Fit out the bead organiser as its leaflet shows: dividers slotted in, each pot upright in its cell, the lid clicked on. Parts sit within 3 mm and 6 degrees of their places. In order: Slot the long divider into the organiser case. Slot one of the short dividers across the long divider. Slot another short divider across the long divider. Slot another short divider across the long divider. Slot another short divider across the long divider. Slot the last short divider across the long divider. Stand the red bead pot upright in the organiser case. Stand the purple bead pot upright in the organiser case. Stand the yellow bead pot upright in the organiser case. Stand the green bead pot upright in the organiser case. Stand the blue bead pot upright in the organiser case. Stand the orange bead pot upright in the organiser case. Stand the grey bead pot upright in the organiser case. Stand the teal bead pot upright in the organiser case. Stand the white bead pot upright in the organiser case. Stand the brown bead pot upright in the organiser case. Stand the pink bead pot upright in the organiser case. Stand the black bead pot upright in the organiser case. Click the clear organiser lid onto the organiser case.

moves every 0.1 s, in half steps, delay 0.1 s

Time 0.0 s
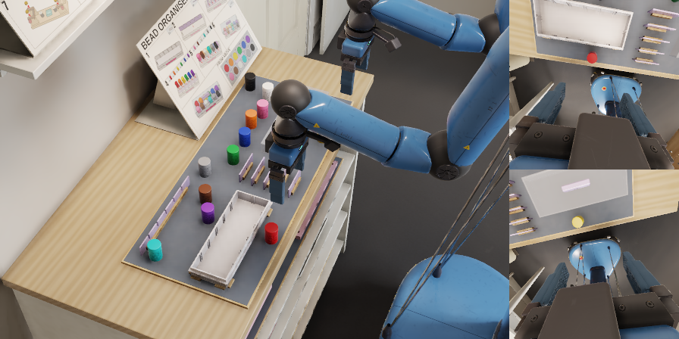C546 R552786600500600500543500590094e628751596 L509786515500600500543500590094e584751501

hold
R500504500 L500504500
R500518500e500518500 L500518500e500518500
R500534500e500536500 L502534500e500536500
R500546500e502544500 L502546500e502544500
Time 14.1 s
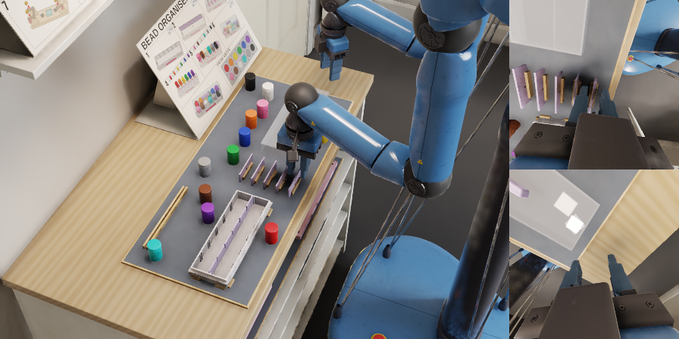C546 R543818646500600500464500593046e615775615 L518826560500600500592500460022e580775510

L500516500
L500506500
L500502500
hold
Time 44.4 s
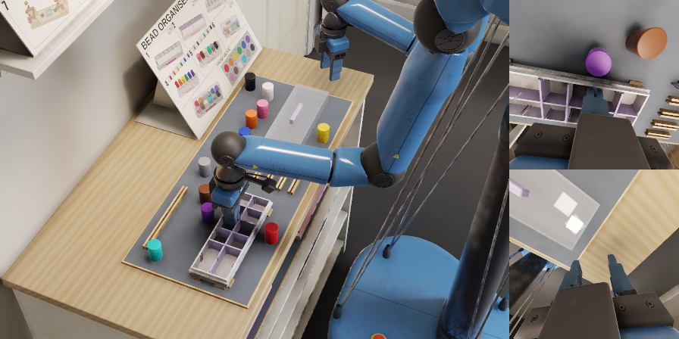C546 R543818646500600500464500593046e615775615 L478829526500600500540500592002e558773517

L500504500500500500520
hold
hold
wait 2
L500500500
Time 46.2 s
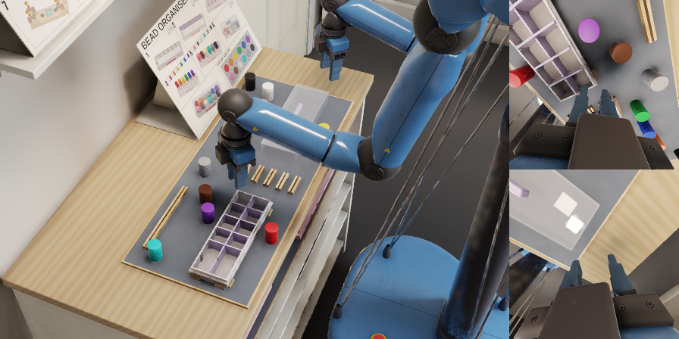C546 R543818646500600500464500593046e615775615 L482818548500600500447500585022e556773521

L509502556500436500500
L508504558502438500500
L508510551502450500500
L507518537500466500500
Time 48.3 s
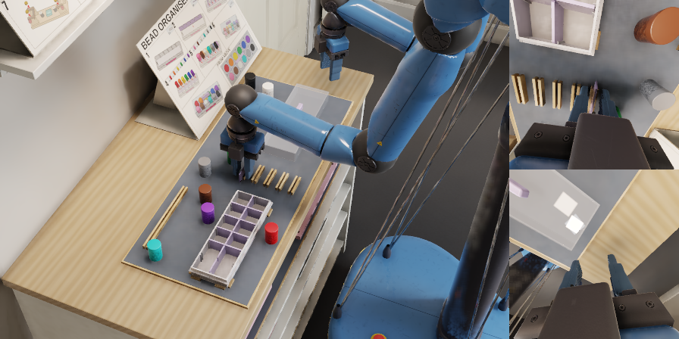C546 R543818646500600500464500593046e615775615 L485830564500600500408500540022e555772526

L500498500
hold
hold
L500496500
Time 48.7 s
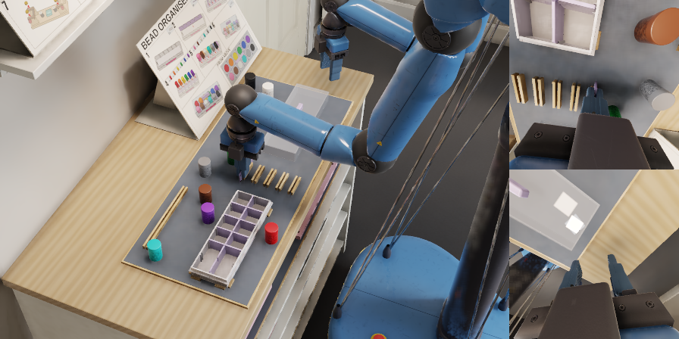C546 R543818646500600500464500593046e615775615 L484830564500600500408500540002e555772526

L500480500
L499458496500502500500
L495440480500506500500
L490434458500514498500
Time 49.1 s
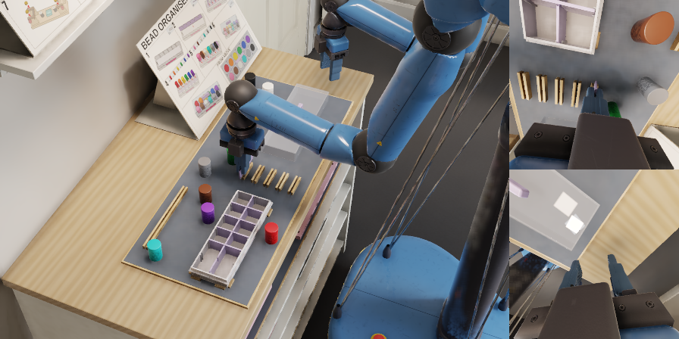C546 R543818646500600500464500593046e615775615 L484825564500600500408500540002e555772526

L483454428500536498500
L476480405500556500500
L476494401500564500500
L476500407498566500500
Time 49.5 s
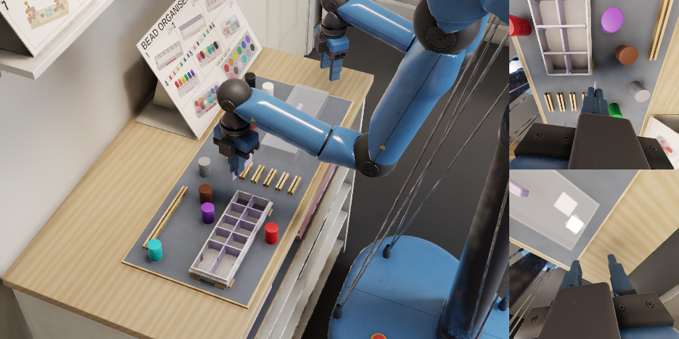C546 R543818646500600500464500593046e615775615 L481815550500600501422499562002e554772522

L476502414498566501500
L479500418498566501500
L479500418498568500500
L479500418500568500500
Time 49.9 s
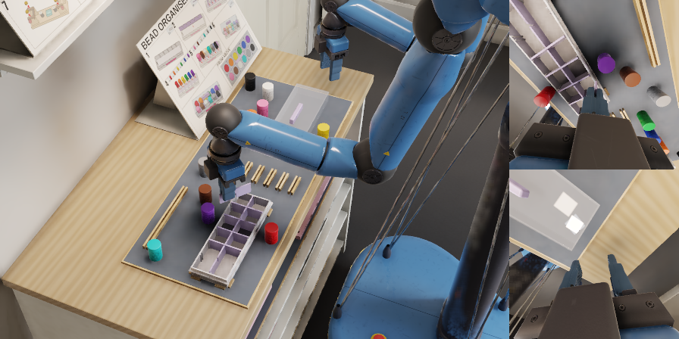C546 R543818646500600500464500593046e615775615 L476815533500600501455499590002e553772518

L476500414501566504500
L475502411500564506500
L475506413500560508500
L477510418501552513500
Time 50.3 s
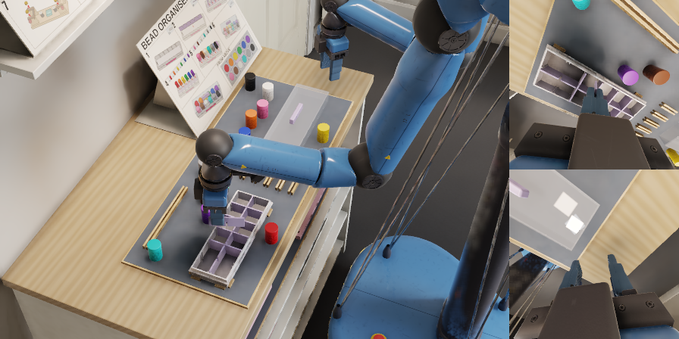C546 R543818646500600500464500593046e615775615 L471815512498600502511498599002e550772514

L484518442501536511500
L491524471500522508500
L494516490
L499506498
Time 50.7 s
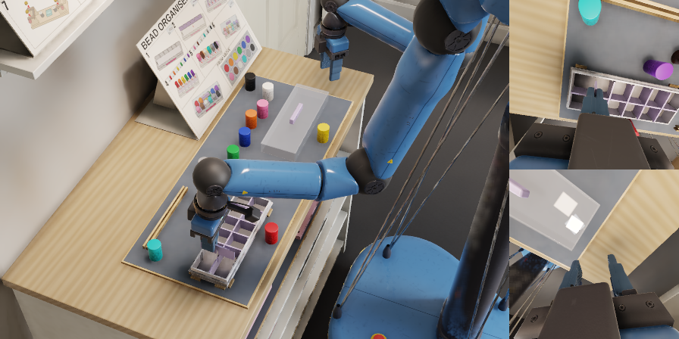C546 R543818646500600500464500593046e615775615 L467819499492600504539499592002e549771510

hold
hold
L500506500
L500512500
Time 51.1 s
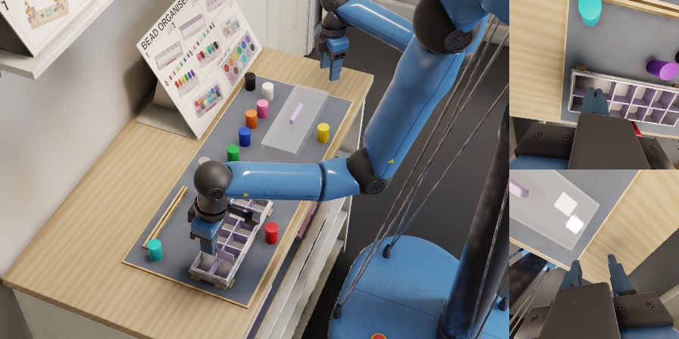C546 R543818646500600500464500593046e615775615 L467820498491600504540500592002e550771510

L502510499
L504506499
L502508499498500493500
L502512500495500488500
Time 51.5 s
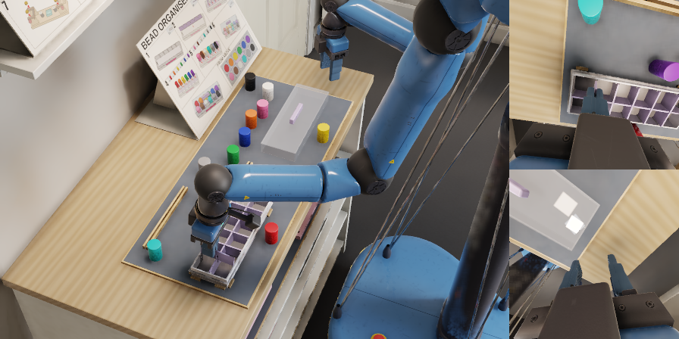C546 R543818646500600500464500593046e615775615 L467822498491600504540500592002e550772511

L500520500493500488500
L500526500496500491500
L500522500
L500518500500500498500
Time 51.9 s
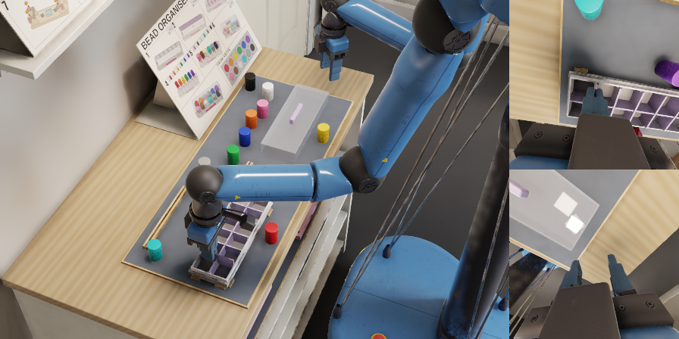C546 R543818646500600500464500593046e615775615 L467826498499600500540500592002e546770511

L502512500
L502508500
hold
hold
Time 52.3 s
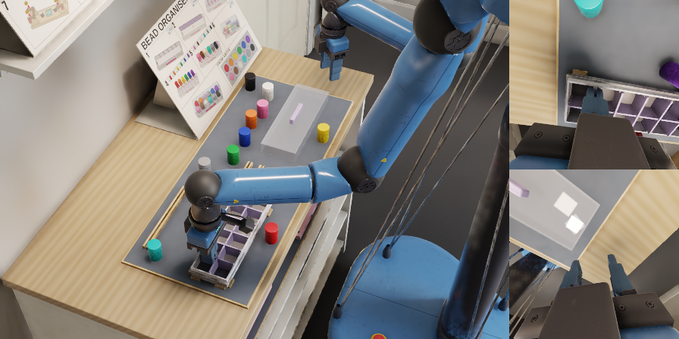C546 R543818646500600500464500593046e615775615 L466829498500600501540500592002e545770510

L500504500500500500540
L500504500500500500540
L500504500500500500540
L500502500500500500537
hold
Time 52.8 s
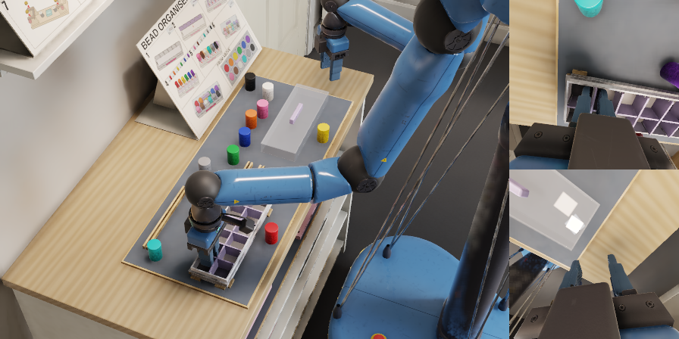C546 R543818646500600500464500593046e615775615 L467829498500600500540500592016e545770511

hold
hold
hold
L500490500
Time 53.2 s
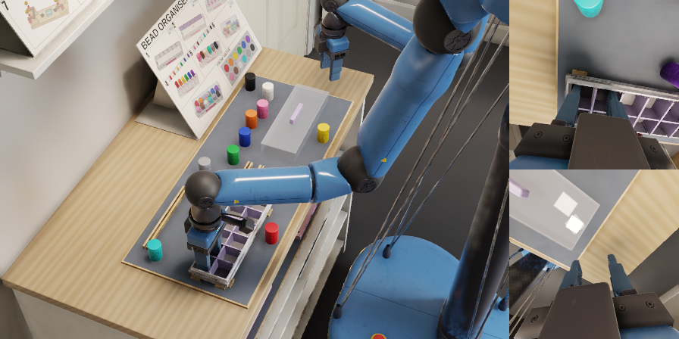C546 R543818646500600500464500593046e615775615 L467829498500600500540500592046e546770511

L500474500
L511460505500508500500
L531450514500518500500
L553456526500530500500
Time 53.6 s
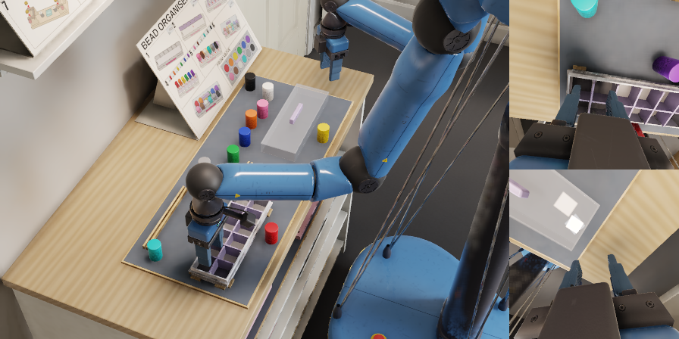C546 R543818646500600500464500593046e615775615 L467824499500600500542500591046e546770511

L572474535500540500500
L583490539500544500500
L584498542500546498500
L582502541500542498500
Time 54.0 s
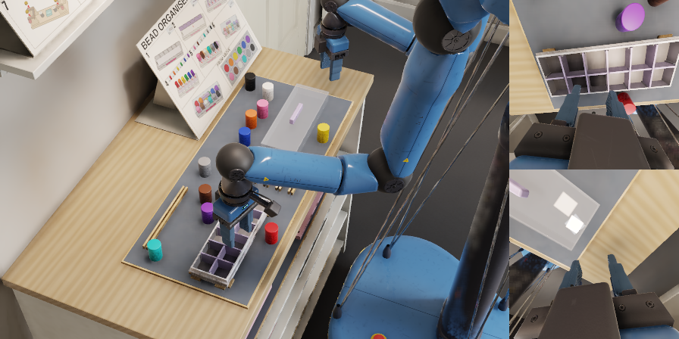C546 R543818646500600500464500593046e615775615 L484818507499600500568500573046e560774514

L577502538500536500500
L562502530500528500500
L541504519500518498500
L522506510500508498500
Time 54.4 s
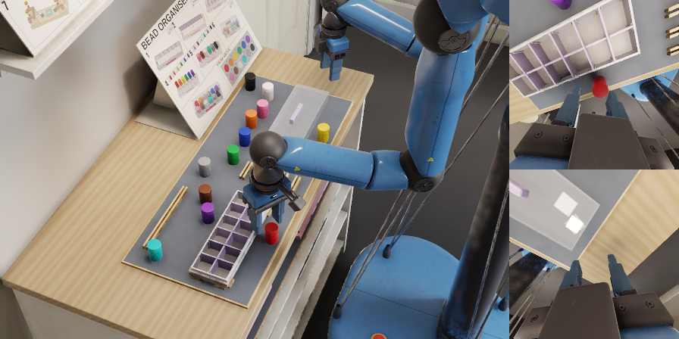C546 R543818646500600500464500593046e615775615 L499818514500600500584500554046e577775515

hold
L502502500
hold
hold
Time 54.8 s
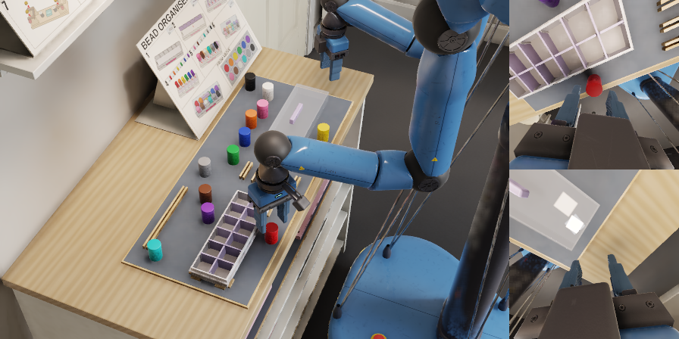C546 R543818646500600500464500593046e615775615 L501819515500600500585500552046e580775515

L500508500
L500516500
L500520500
L500520502
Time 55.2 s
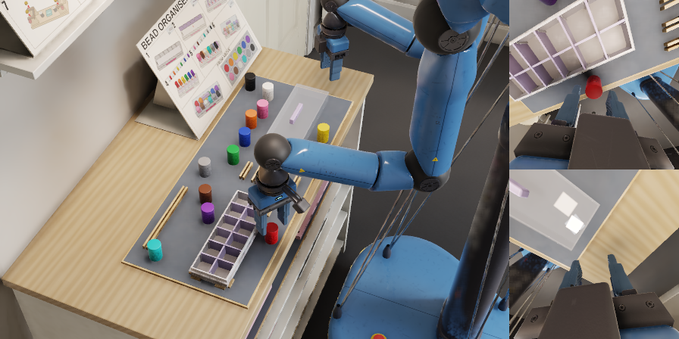C546 R543818646500600500464500593046e615775615 L501821515500600500585500552046e580775515

L500520502
L500516500
L500508500
L500502500
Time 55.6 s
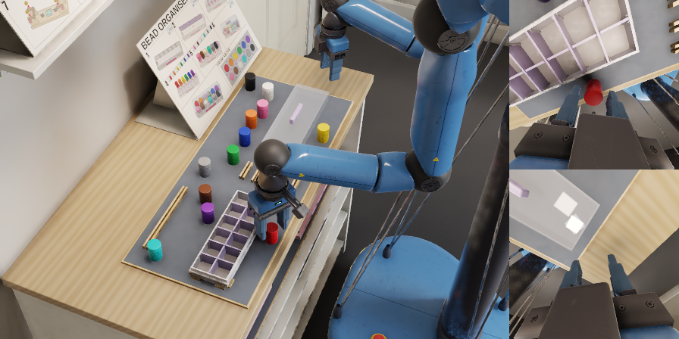C546 R543818646500600500464500593046e615775615 L501825515500600500585500552046e580775515

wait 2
L500500500500500500460
L500500500500500500460
L500500500500500500460
L500498500500500500460
L500498500500500500470
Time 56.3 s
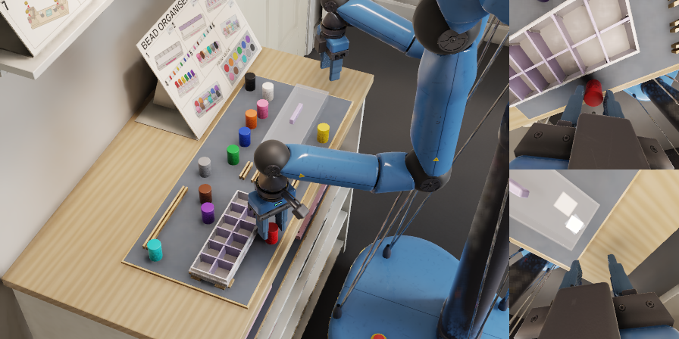C546 R543818646500600500464500593046e615775615 L501825516500600500585500552030e580775515

hold
L500488500
L500468500
L491448494500508500500
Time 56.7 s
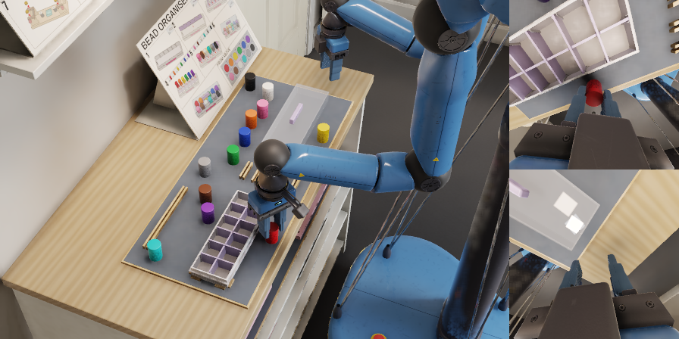C546 R543818646500600500464500593046e615775615 L501824516500600500585500552029e580775515

L475434483500524500500
L454442472500542500500
L428468459500556500500
L415490452500564500500
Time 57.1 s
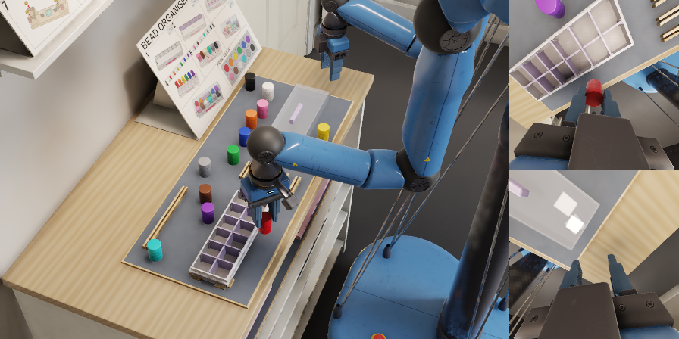C546 R543818646500600500464500593046e615775615 L496812512500600500593500536029e572775515

L414498449500568500500
L416498450500566502500
L418498450500562502500
L428500459500550502500
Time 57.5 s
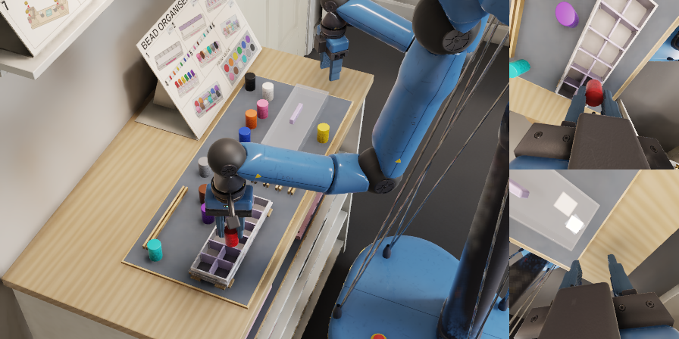C546 R543818646500600500464500593046e615775615 L477811501500600501599500487029e553772512

L448502470498534501500
L469504482498518501500
L487502493
hold
